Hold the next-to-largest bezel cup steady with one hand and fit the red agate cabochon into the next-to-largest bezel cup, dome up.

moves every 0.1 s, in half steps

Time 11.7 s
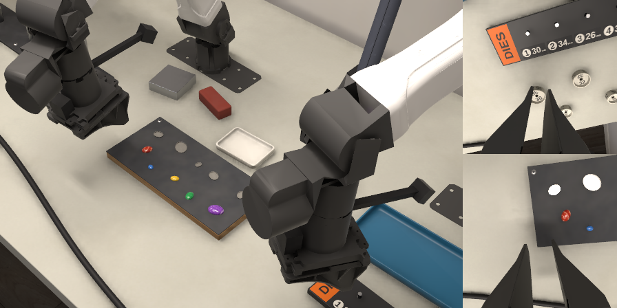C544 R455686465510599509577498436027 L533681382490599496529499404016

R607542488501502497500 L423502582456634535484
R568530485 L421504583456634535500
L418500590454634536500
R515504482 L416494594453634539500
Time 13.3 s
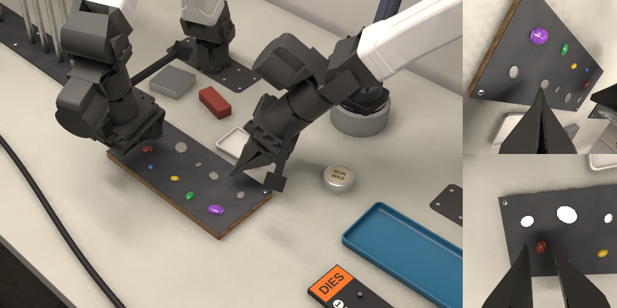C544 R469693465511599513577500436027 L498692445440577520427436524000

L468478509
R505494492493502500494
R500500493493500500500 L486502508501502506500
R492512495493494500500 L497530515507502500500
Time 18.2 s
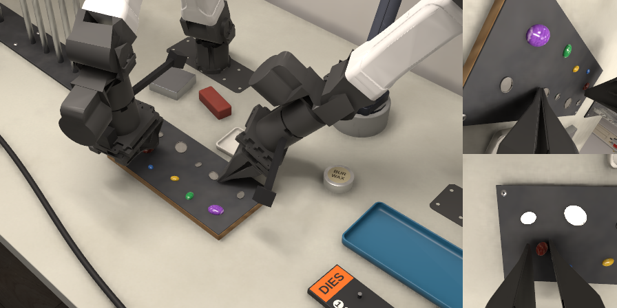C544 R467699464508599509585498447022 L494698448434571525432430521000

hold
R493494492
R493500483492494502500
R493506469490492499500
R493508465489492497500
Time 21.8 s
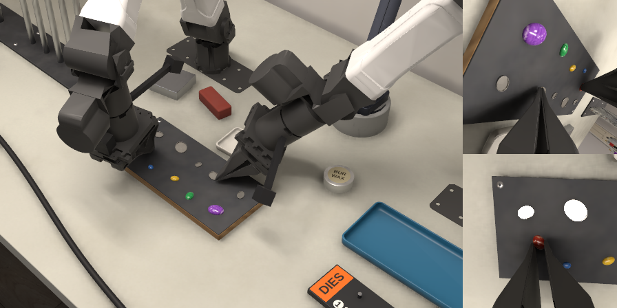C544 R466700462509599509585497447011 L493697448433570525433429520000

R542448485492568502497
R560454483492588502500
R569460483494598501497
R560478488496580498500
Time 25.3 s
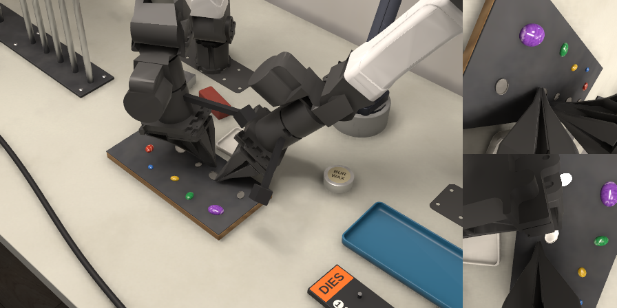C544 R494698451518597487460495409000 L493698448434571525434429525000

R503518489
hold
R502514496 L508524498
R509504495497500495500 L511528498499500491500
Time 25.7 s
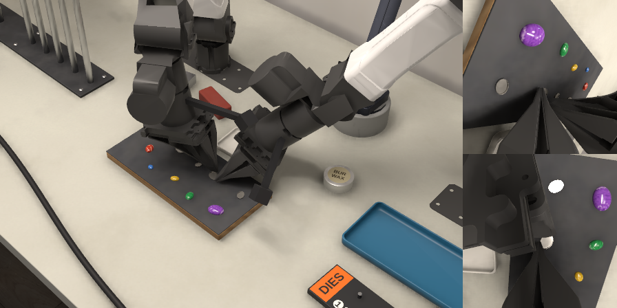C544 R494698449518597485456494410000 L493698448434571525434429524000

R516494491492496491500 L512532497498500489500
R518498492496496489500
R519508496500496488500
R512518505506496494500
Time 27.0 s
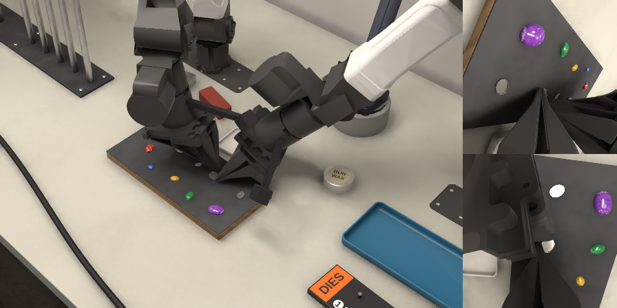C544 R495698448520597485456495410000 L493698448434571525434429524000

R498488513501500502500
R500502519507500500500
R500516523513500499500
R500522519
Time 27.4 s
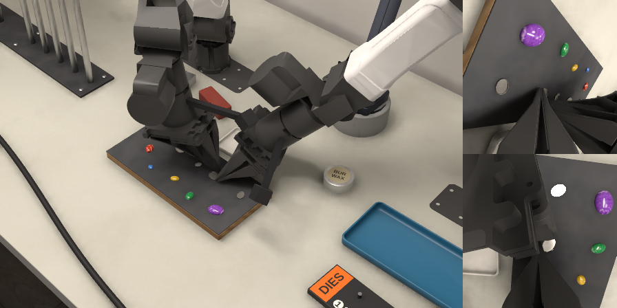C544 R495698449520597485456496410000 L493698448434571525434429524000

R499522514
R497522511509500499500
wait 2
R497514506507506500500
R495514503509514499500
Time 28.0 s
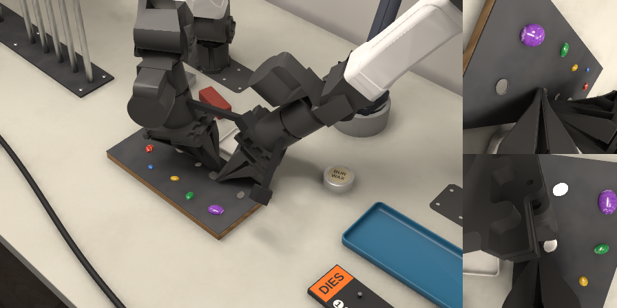C544 R495699449521597487456497410000 L493698448434571525434429524000

R493512500511520498500
R492512498511522498500
R492512498511522498500
R492512498509520499500
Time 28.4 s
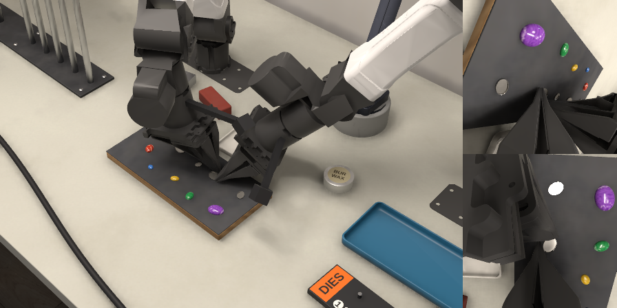C544 R495699449521597487450500414000 L493698448434571525434429524000

hold
R492512498507514500500
hold
R493512500505508501500
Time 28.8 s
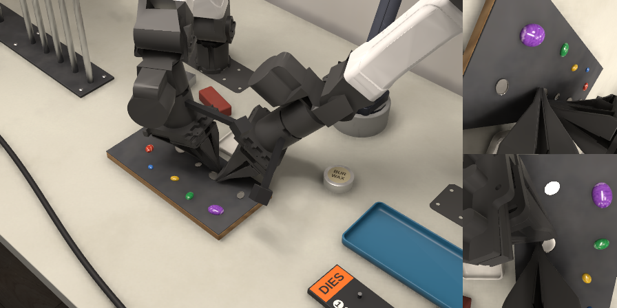C544 R495699449521597488446501416000 L493698448434571525434429524000

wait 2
R492512498
R490508492501506502500
R489506486497508502500
R489504481495508503500
R489502477492510502500
R489502474
R488502472490510503500
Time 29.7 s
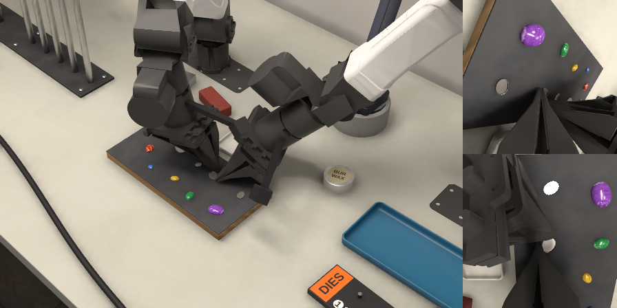C544 R495699448521597487445501416000 L493698448434571525434429524000

hold
R488502472
hold
hold
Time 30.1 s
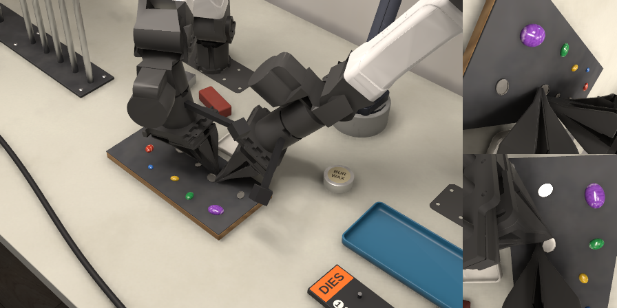C544 R494698447521597486444500417000 L493698448434571525433429524000

hold
R485504490496504505500
R480502498500504507500
R477504500501504509500
hold
R478504502
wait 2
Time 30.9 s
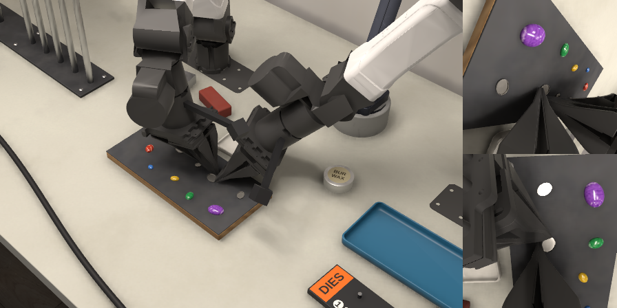C544 R494698447520597486444500417000 L493698448434571525434429524000

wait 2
R488500500500502504500 L503500501500500500500
R498496501498500501500 L495472503502498508500
R501484497494500501500 L497464502504494507500
R500476496490500503509 L498460497505486504500
R499484494496502505500 L505460492505480501500
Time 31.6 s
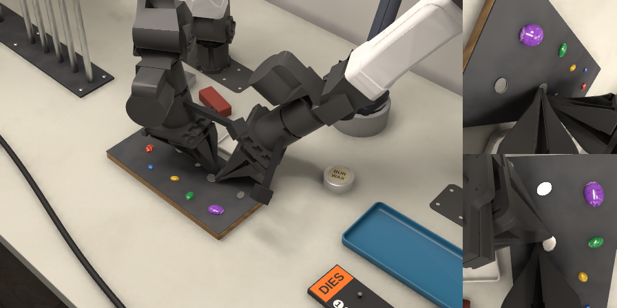C544 R495698448521597486444500417008 L493697447432570523434429523000

R495496491502504508520 L510466489505476497500
R489506486505506509500 L514470492506478494500
R486506480507506508504 L511474491504480495500
R490504478507506508500
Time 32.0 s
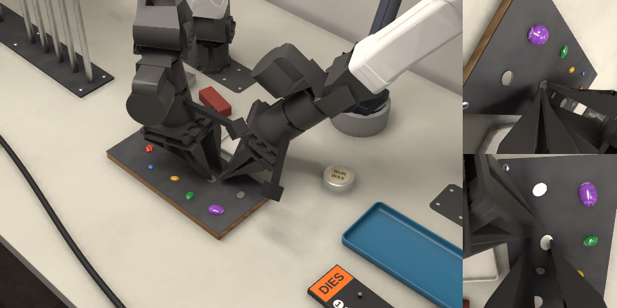C544 R494698446519597485443499418024 L495696446433572520430430516000

R493504483
hold
hold
hold
hold
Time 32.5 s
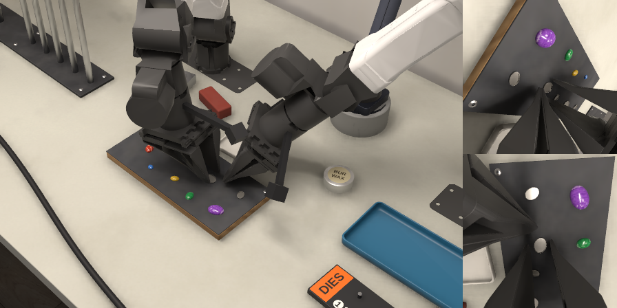C544 R493698445518597486442499419024 L496696446434573518428432514000

R498510501505502501497 L497482502502498503500
R499516503506500499496 L499494503501500502500
R500520504 L499496503
R499522505509500499500
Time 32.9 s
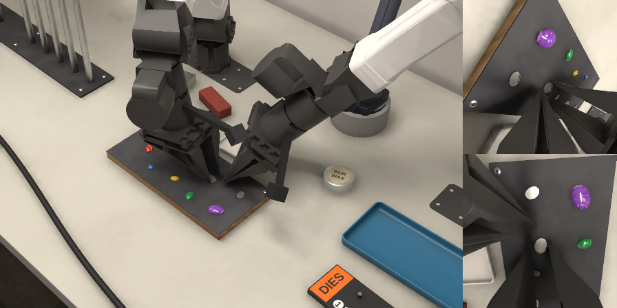C544 R493698445518597487442500419020 L496696446434573518428432514000

R499520505
R498520508
R498522508509500499500
R499524510510500501503
R499524510510500501503
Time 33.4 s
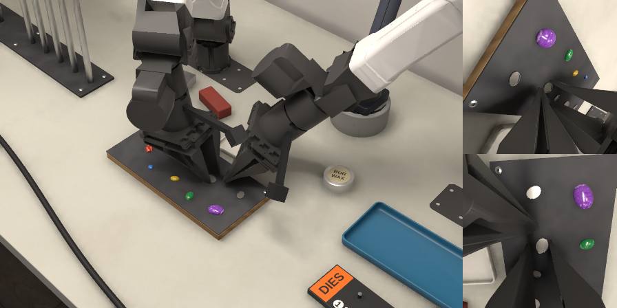C544 R493699445519597487442501419022 L496696446434573518428432514000

R498524508510500501497
hold
R499524510510500501497
hold
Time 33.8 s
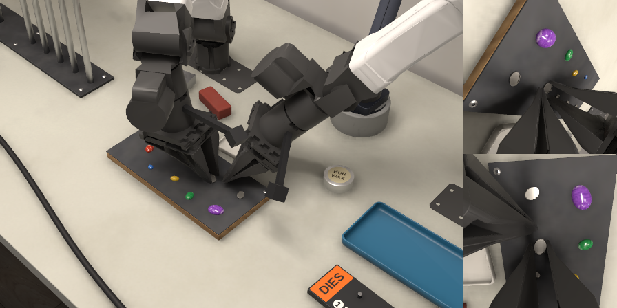C544 R493699445519597487442500419016 L496696446434573518428432514000

R497524511510500501497
R497524511
hold
hold
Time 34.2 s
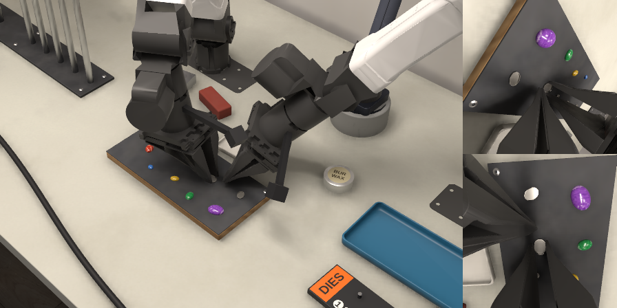C544 R493699445518597487442500419014 L496696446434573518428432514000

R500500500500500500500
hold
hold
hold
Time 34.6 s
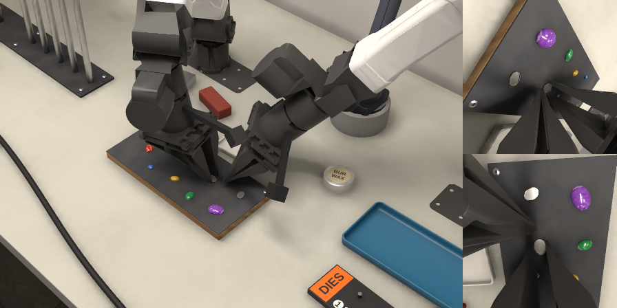C544 R493698445519597487442500419014 L496696446434573518428432514000

R500502500500500500509
hold
hold
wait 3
R481484507504494502500
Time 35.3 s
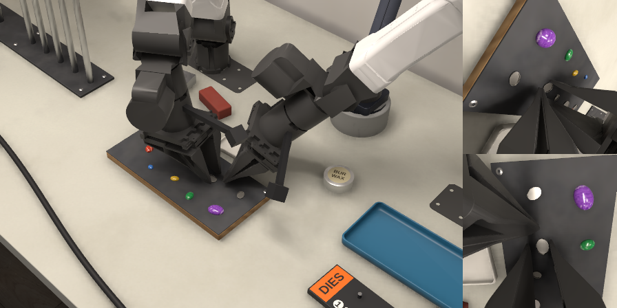C544 R493698445519597487442501419023 L496696446434573518428432515000

R465468519500484504503
R446458530500454512500
R433456540498420517500
R434464546498390520500
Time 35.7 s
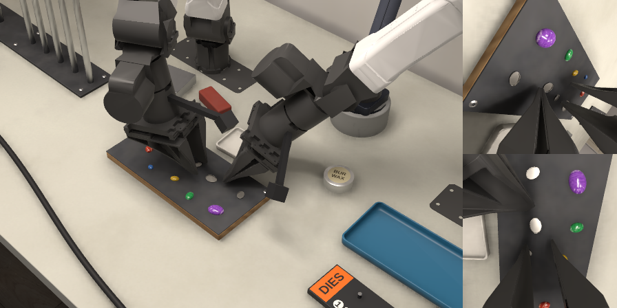C544 R488695447518598488451499413026 L496696446434573518428432514000

R441478553501368521500
R448496561506356518500
R452504565509350516500
R450502564509348511500
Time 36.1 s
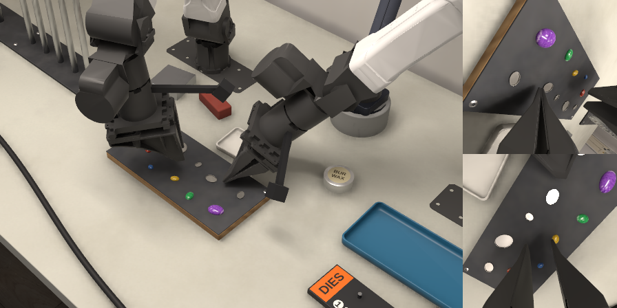C544 R480691451513599495513494401026 L496696446434573518428432515000

R448496561508348509500
R448496558509346504500
R450496557511346503500
R451500554512350500500
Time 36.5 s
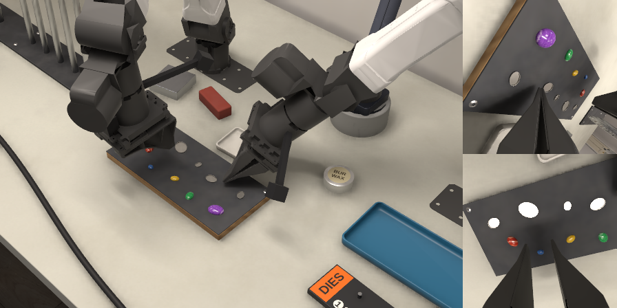C544 R474691457510599504571495430026 L496696446434573518428432515000

R449504556514362496500
R449512560517382493500
R449518563519406489500
R457518553518434492500
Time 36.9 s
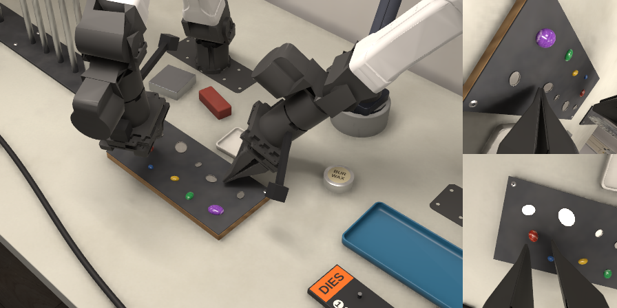C544 R468692463509599512596495473026 L496696446434573518428432515000

R472516542515456494500
R481514534
hold
R494510522511490498497 L498494501
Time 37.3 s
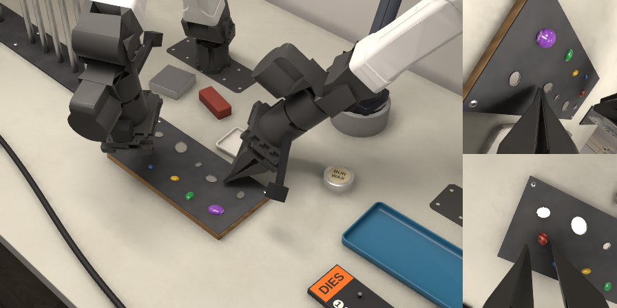C544 R466692465508599514599494485026 L496696446434573518428432515000

R495506508502494503496 L497478502502500503500
R495506496493496509500 L493464504501500506500
R495512491491494512500 L489456504502506508500
R493520488488492514500 L482452506502510508500
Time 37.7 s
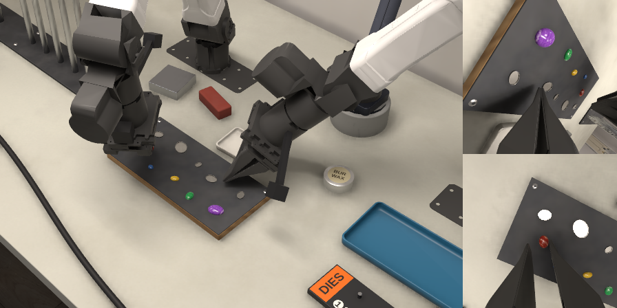C544 R466694465507599514599494487022 L496696446434573519429431514000

R491522484486490515500 L471464510502516508500
R493524483486488515500 L461482516503522510500
R491534489493488511500 L460496514502524508500
R492542495500490507500 L463508512501522506500
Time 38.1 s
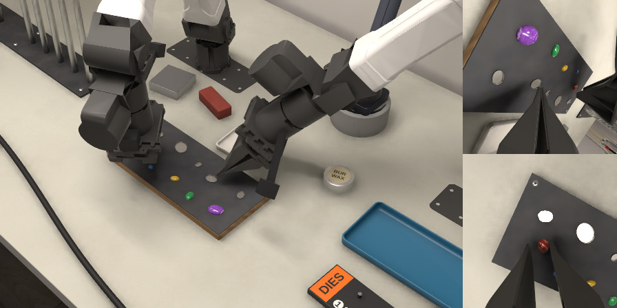C544 R466698465504599513599497490022 L494693446433571522431430518000

R492538498503492505500 L467510515500520504500
R494534501506492503500 L471502515
hold
R496524505506494503500
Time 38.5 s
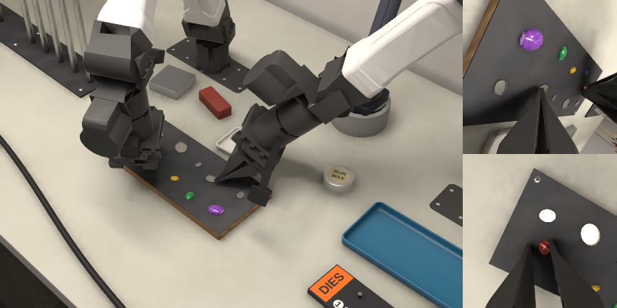C544 R466700464503599513600498492022 L493697446436572526431431523000

R498518504
hold
R498516504504498502500 L477488509
R501510495499510503500 L488492503502502503500
R504506486495520503500 L497496499501500502500
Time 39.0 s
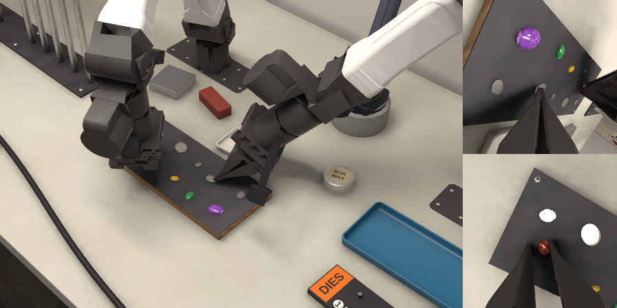C544 R466701464503599513600498492022 L492697447436572526432431523000

R505512488498524504500 L499496498
R507518491501520502500
R506522494503512501500
R503524498503504498500
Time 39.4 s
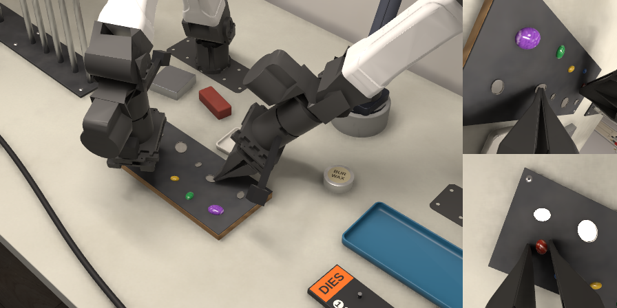C544 R467701464503599513599499484022 L492697447436572526432431523000

hold
hold
R502524499503500498497
hold
R502522499504500500497
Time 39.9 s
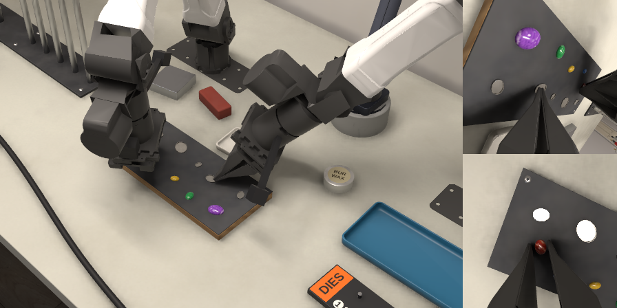C544 R467701464503599512599499484019 L492697447436572526432431523000

hold
R499522498504500500497
hold
R499522498504500500497
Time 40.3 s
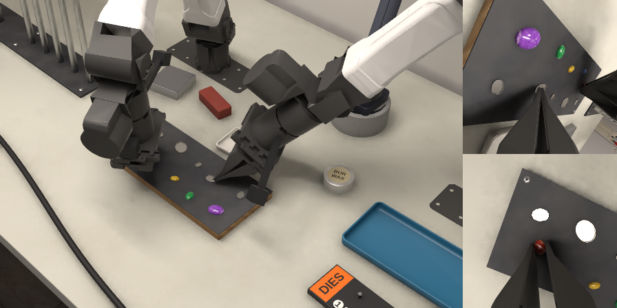C544 R467701464504599513599498484012 L492697447436572526432431523000

hold
hold
hold
R499510498502500499512 L497496499
R501498497498500501500 L496494500
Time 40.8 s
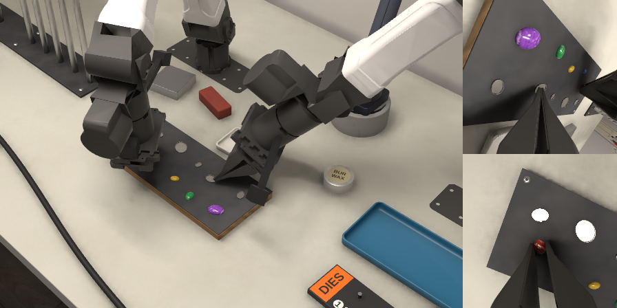C544 R468701464505599513599497484023 L492697447436572526432431523000

R494488494493500504500
R493482492490498506500
R491486493492490507500
R490490494495480508500
R488492500498468508500
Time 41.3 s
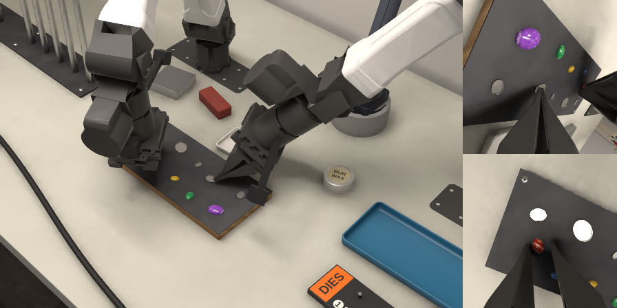C544 R467700463504599512599498485024 L492697447436572526432431523000

R489490502498460508500
R490490499495454508500
R491492496493454509500
R490492494493458509500
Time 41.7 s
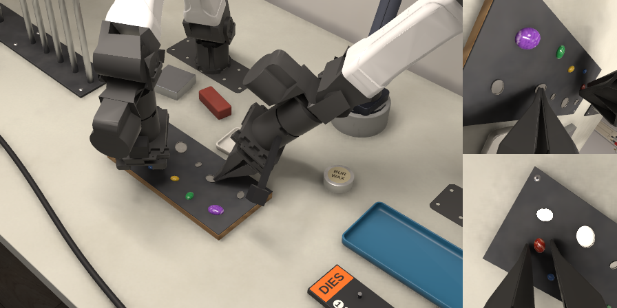C544 R467700464501599513600499501024 L492697447436572526432431523000

R489492493492466507500
R489492493492474507500
hold
hold
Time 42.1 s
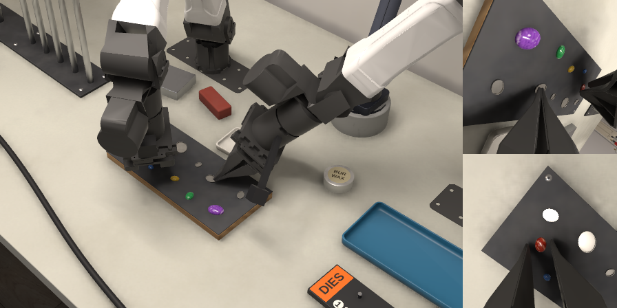C544 R467700463499599512599499513024 L492697447436572526432431523000

hold
R499504498499498503497
R502514503506502499496
R504520502
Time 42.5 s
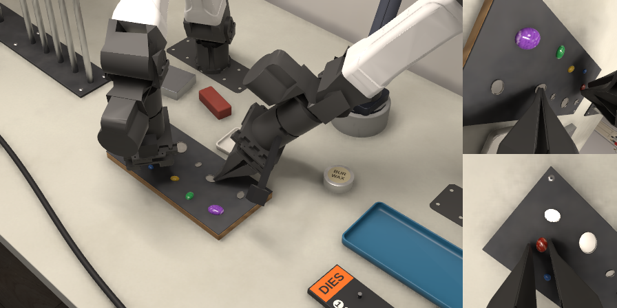C544 R467700464499599512599499515020 L492697447436572526432431523000

R503522501508502498500
R503522501
R502520499
R502518499
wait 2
R502518499505502497497
